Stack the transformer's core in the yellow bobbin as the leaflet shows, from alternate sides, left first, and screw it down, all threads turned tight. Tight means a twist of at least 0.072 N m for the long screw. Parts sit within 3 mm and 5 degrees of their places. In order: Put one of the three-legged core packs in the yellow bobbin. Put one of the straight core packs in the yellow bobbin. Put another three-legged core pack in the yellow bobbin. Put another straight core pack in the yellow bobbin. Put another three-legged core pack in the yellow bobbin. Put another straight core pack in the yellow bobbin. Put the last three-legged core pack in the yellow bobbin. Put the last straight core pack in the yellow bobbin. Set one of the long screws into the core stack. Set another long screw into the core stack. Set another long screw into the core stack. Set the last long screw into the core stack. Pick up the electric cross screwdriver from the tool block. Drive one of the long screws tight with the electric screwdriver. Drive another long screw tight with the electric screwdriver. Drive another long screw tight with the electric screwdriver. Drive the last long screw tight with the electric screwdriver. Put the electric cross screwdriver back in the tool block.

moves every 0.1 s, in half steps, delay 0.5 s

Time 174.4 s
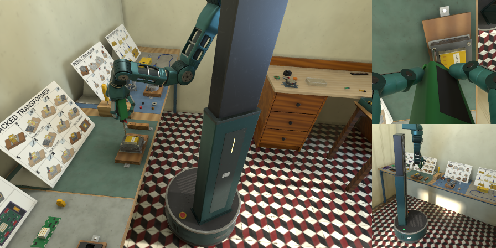C538 R429648454502600497571497430038t500478651i526515651m474515651e497604474

hold
hold
R502512501
hold
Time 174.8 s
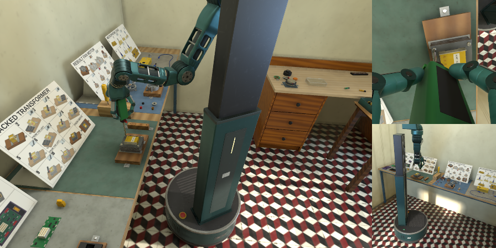C538 R429648454502600497571497430038t500478651i526515651m474515651e497604474

R502512501
Rt500521489i466480478m534480478
hold
hold
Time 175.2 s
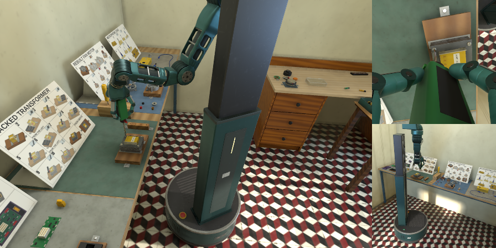C538 R429648454502600497571497430038t500478651i526515651m474515651e497604474

R502512499
hold
R502512501
hold
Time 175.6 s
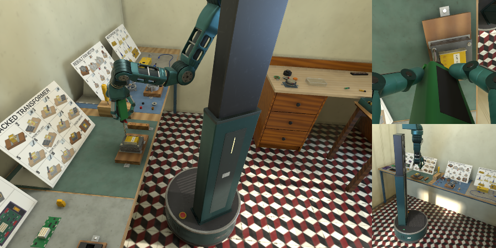C538 R429648454502600497571497430038t500478651i526515651m474515651e497604474

hold
hold
hold
hold
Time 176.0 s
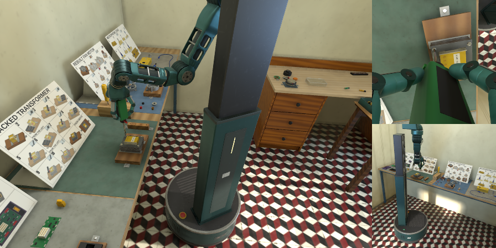C538 R429648454502600497571497430038t500478651i526515651m474515651e497604474

hold
hold
hold
Rt500520490m534479478
